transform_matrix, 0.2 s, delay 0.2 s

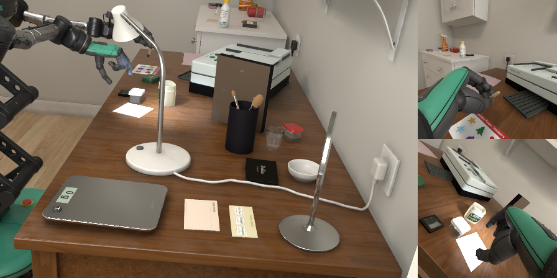R 461 -10 103, 36 14 -92, 87 32 38, 33, tips 15 14 125, 15 79 126, 6 44 74, -10 40 66, -21 39 59. L 497 425 109, 81 -10 -58, -43 -78 -46, 0, tips 15 -41 124, 24 -53 125, 7 -54 125, -11 -43 56, -22 -42 51. Base. Camera 737 -1382 529, 1 91 -41, 100 3 9
right matrix: -0.343 0.868 0.358 0.461 0.939 0.315 0.135 -0.010 0.004 0.383 -0.924 0.103; gripper: 0.033; thumb: 0.015 0.014 0.125; index: 0.015 0.079 0.126; middle: 0.006 0.044 0.074; ring: -0.010 0.040 0.066; little: -0.021 0.039 0.059
left matrix: 0.405 -0.431 0.806 0.497 -0.620 -0.777 -0.104 0.425 0.671 -0.458 -0.582 0.109; gripper: 0.000; thumb: 0.015 -0.041 0.124; index: 0.024 -0.053 0.125; middle: 0.007 -0.054 0.125; ring: -0.011 -0.043 0.056; little: -0.022 -0.042 0.051
base: 0.000 0.000 0.000

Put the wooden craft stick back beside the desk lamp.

right matrix: -0.343 0.868 0.358 0.461 0.939 0.315 0.135 -0.010 0.005 0.383 -0.924 0.103; index: 0.015 0.080 0.126; middle: 0.007 0.044 0.074
left matrix: 0.560 -0.459 0.690 0.496 -0.707 -0.699 0.109 0.429 0.432 -0.548 -0.716 0.096; thumb: 0.016 -0.058 0.117; index: 0.022 -0.045 0.121; middle: 0.006 -0.046 0.121
